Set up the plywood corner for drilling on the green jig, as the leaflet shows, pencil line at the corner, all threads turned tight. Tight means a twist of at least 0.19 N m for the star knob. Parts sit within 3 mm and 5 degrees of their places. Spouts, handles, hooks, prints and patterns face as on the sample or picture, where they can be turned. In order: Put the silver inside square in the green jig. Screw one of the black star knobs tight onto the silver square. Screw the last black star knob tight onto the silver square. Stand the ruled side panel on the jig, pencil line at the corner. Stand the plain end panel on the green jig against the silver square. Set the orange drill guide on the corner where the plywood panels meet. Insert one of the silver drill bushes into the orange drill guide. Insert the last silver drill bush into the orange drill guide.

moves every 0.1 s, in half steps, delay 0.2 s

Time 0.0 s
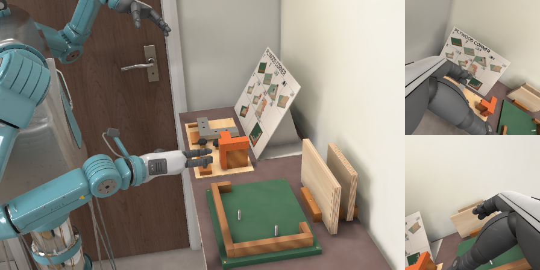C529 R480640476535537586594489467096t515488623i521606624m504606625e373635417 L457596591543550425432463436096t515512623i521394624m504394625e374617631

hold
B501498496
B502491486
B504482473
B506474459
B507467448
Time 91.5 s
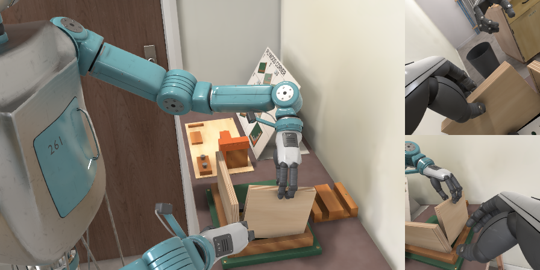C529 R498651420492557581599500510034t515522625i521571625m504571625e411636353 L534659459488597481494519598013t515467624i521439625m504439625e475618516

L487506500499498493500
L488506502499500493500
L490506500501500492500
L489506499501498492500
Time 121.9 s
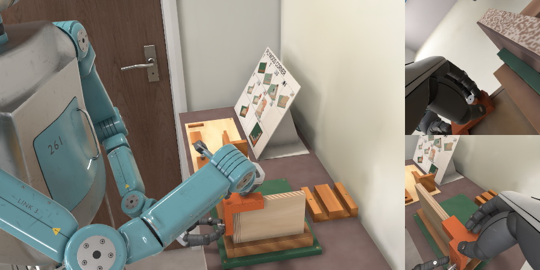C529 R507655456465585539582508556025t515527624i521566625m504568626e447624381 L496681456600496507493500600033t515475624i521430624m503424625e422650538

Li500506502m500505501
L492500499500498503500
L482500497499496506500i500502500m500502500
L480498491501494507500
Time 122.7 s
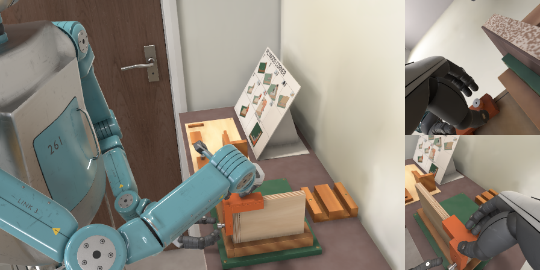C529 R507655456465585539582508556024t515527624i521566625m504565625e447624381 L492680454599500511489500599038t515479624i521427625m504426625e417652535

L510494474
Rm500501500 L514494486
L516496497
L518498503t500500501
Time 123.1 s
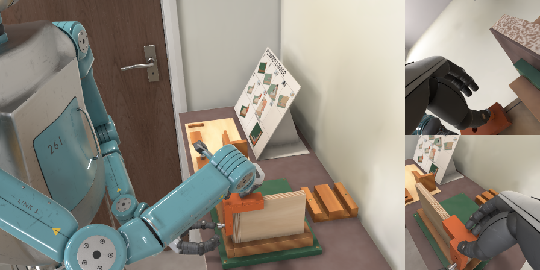C529 R507655456465585539582508557024t515527624i521566625m504566625e447624381 L493679448599501511489500599038t515479624i521426625m504426625e417653530

L524498504
L528498506
L532496508t500497500
L536496509t500496500
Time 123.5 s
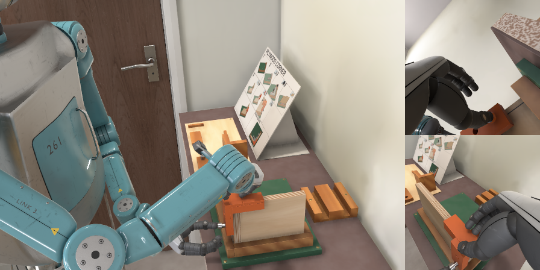C529 R506655456465585539582508556024t515527624i521566625m504566625e447624381 L493679447599501512488500599041t515483625i521426625m504426625e418653529

R504504499m501501501 L539496510t500495500
hold
hold
Lt500496500
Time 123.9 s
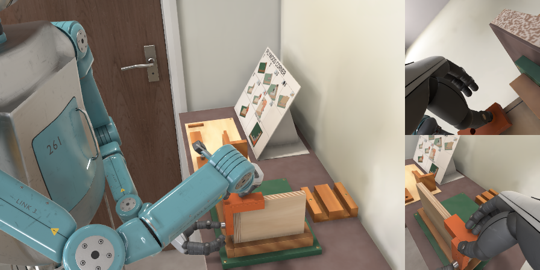C529 R506655456465585539582508556024t515527624i521566625m504566625e447624381 L495678448599501513487500599040t515481624i521426625m504426625e418653529

hold
Rm499501501
Lt501495500
L519498505
L513498503
L506500501
L494500499
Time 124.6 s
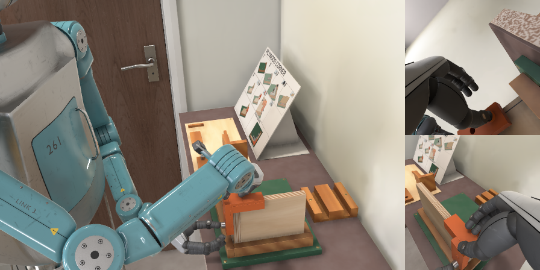C529 R506655456465585539582508556024t515527624i521566625m504565625e447624381 L495678448599501513487500599038t516480624i521426625m504426625e418653529

L476500496t499496500
Rm499503500 L459502500498498501500t499500500
Rm499504501 L450500515491490505500t499503500
L456498531485482507500
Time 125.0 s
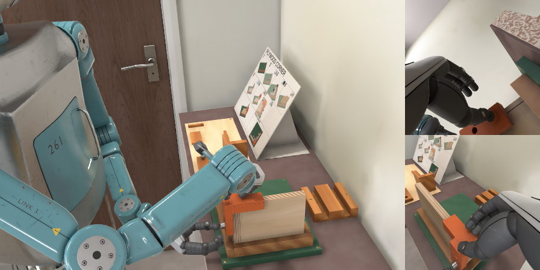C529 R507656456464585539582508556023t515527624i521566625m504565625e447624381 L492678447599501512488500599035t515476624i521426625m504426625e416653530

L471500544482476510500
L483500549480472511500t500501500
Rm500504501 L489500550479472512500
L492498550478472510500
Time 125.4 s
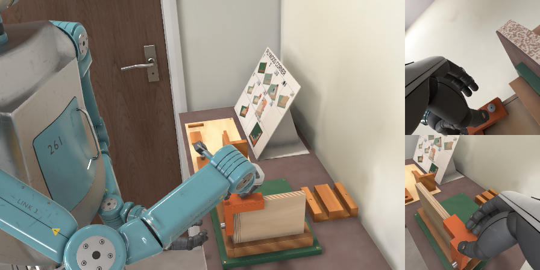C529 R507655456464585539582508556024t515527624i521566625m504566625e447624381 L484679455596509525474510596038t515479624i521426625m504426625e407652531

L492498550479472509500
L492500550480470511500
L491500549479470512500
Rm500503502 L492498550479472512500
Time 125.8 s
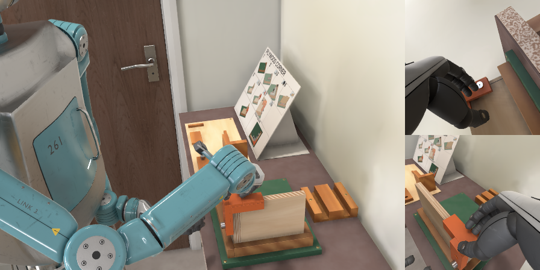C529 R507656456464585539582508556024t515527624i521566625m504567625e447624381 L482679467588522542454521586038t515479624i521426625m504426625e400652532

L490498552480472511500
L490498552480472511500
L493498552479472509500
L494498553478472510500
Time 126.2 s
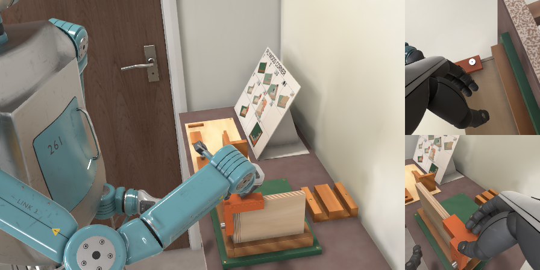C529 R507655456464585539582508556024t515527624i521566625m504567625e447624381 L479679478575536555435528571038t515479624i521426625m504426625e394650533

L494498556479472512500
L497498559477474513500
L499498562477476513500
L503498567476478515500
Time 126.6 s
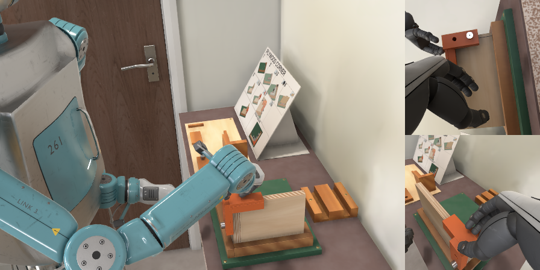C529 R507655456464585539582508556024t515527624i521566625m504567626e447624381 L477679490560552561420532551038t515479624i521426625m504426625e389649534

L506498570474480516500e492486535
L508498573474480516500e498484542
Rm500502501 L509498578474482516500e499482547
L513500580471484516500e502478553
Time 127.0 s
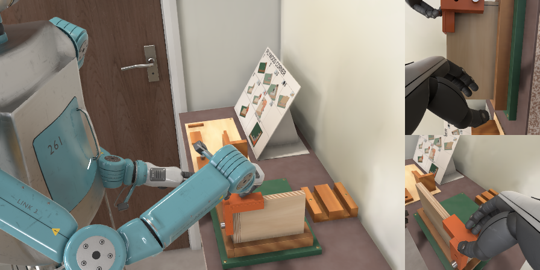C529 R507655456464585539582508556024t515527624i521566625m504567626e447624381 L477680504543569558410530532038t515479624i521426625m504426625e387646541

L516500583470486517500e506472562
L517498584470488517500e511466571
Rm499502500 L518500586470490517500
L519500587470492517500
